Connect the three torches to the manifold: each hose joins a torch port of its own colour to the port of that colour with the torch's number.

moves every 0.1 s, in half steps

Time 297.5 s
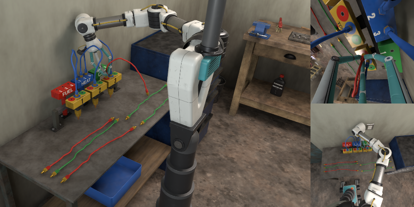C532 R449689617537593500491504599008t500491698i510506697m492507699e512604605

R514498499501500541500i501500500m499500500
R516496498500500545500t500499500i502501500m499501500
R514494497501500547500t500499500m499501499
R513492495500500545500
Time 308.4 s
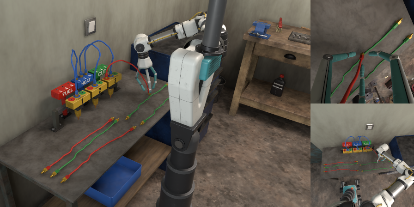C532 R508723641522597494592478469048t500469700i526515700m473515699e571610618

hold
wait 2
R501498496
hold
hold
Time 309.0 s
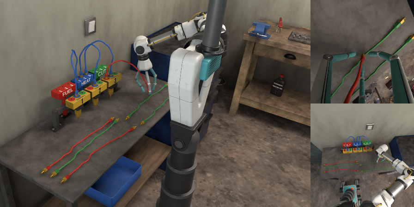C532 R508725641521598495592478469048t500470700i526515700m473515699e570611618

R501498498t500506500i495497500m505498500
Rt500511500i490494500m510495500
Rt500512500i489494500m510494500
Rt500512500i489494500m510494500
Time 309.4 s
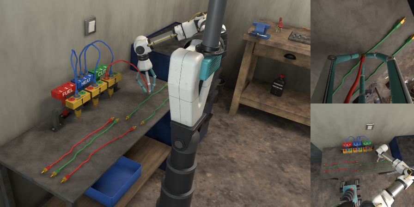C532 R508725641521598495592478469027t500480700i517510700m482510699e570611618

R500496498t500511500i491494500m510494500
R500494498t500506498i492495497m507496498
Rt500513495i483490492m517490493
Rt500520491i473485486m526485487
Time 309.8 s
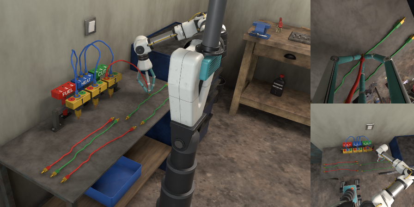C532 R508725641521598495592478469009t500489698i509506698m489505699e570611618

R501496496t500521491i473485487m528485486
Ri475484487
hold
Rt500519493i476483487
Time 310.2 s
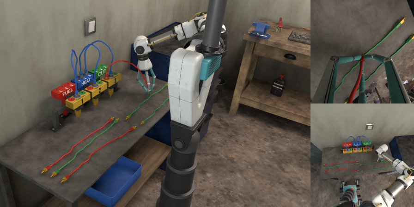C532 R508725641521598495592478469008t500491697i508506698m489505699e571611618

R501494498
R499480494504510501500
R494462491506520501500
R488436484511538502500
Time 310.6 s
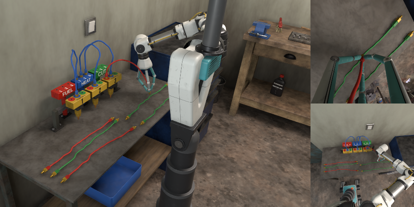C532 R508722641521598495590479463008t500491698i508506698m489505699e572610618

R480414478515552501500
R473392465518570500500i476482488m529486486
R466376450520582499500
R457368432523590501500e506468501
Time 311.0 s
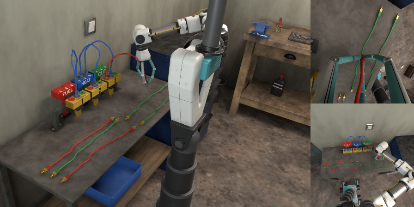C532 R503706636519598498570485431008t500491698i508506699m490506699e575607618

R452368419523592503500e500466502
R450372409523594503500
R446378402521592503500
R445380398519592504500
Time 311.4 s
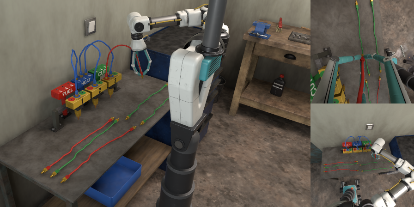C532 R496688624517599501534495406008t500491698i509506699m490506698e574602618

R445382398520594506500
R443382398518596506500
R442380403518600508500e449456502
R438378410514608509500e440452500
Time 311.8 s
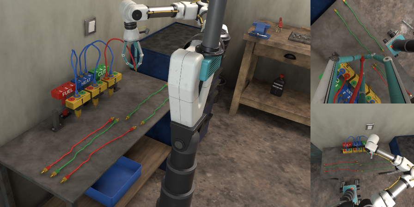C532 R486668607514599504477507403008t500491698i509506699m490506698e567596619

R434374419511616512500e444446497
R433376433505626513500e447446494
R430376448502632516500e461448493
R430382465496634517500e467452491
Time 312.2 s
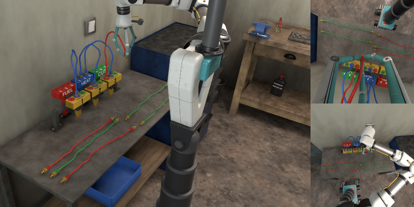C532 R476651597509600501427507432008t500491698i509506699m490506698e558588618

R426386482492634518500e475458491
R415398504487632524500t500518493i475482486e484462491
R400410521484626528500
R382432523483610533500
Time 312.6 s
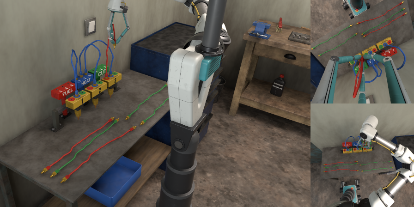C532 R459633597492599493400493506008t500490698i509505698m490506698e553581616

R368454514482592535500
R357474494483570533500
R353488477484554530500
R349496461484540528500e427502486
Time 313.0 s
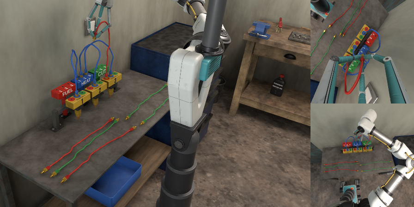C532 R436629596473596491413480544008t500490698i508505698m490505698e545580615

R351502451486532526500
R354510440489526521500
R363520431493518514500i475483487m529487485
R380550427503512497500
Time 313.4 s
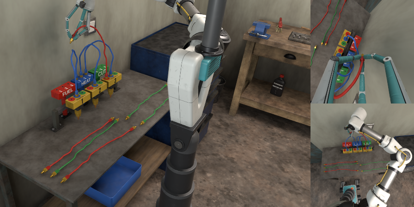C532 R412631588462592489422475557008t500490698i508506698m490505698e530580611

R402580431513508478500e364502437
R430614447525506459500e349502418
R454636463535504447500e346512403
R477650479536504442500e355530396
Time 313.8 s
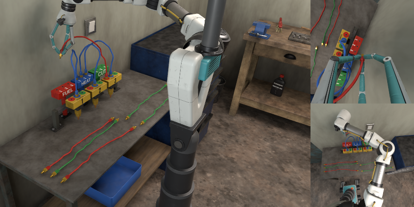C532 R402649581483599502419485557008t500490698i508506698m490505698e507580599

R489652488535504447500
R500640502528502461500
R509622514519502475500
R519596526
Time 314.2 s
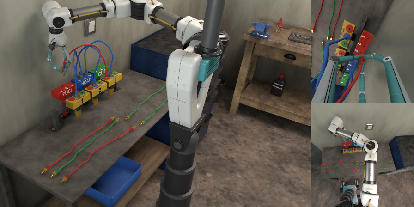C532 R402669581504599515418494557008t500490698i508506698m490505698e491588587

R522572532505500495500t500520492i474484487m527485487
R518544523
hold
hold
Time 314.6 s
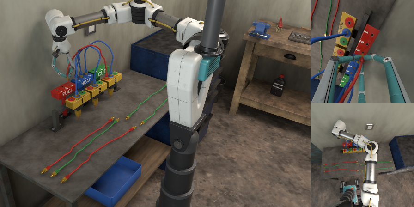C532 R405679586506598517418495557008t500491698i506507698m488503699e491593588

hold
Ri478481487m531489486
hold
R499498496i480480488m531490486
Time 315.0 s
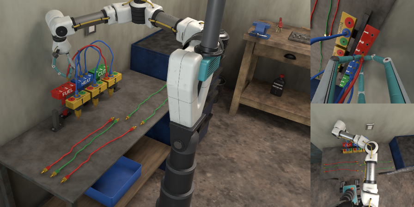C532 R405679586506598517418495557008t500491697i505508698m487503699e491594588

R497504495505500495500
R494510491508500490500m532491486e465506463
R493514489508500490500
R496514491i480479488m532491486
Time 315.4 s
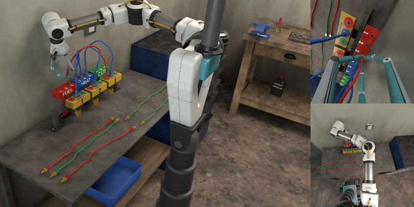C532 R404681586510597520418497557008t500491697i505507698m487503699e488594584

R501514496
R503516497
R501518498i481478488m533492486
R501520498
